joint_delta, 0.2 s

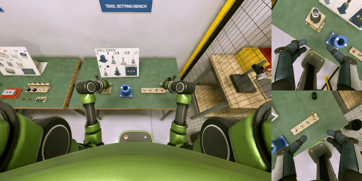R joints 8 -13 133 30 -87 110, 453 -235 1126, 32 -18 -93, -47 -88 1, 53, tips 0 -36 146, 12 35 147, -12 35 147. L joints 8 -12 133 31 -87 110, 454 234 1128, 33 17 -93, 47 -88 0, 53, tips 0 36 146, 12 -35 146, -12 -35 146. Torso joints 824. Base. Head 0 63. Camera 95 0 1809, 45 0 -89, 0 -100 0

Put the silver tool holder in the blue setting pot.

R500500499500500500501t500500500i500501500m500501500 L504521462483527516501t500501499i500500500m500500500 B500500500
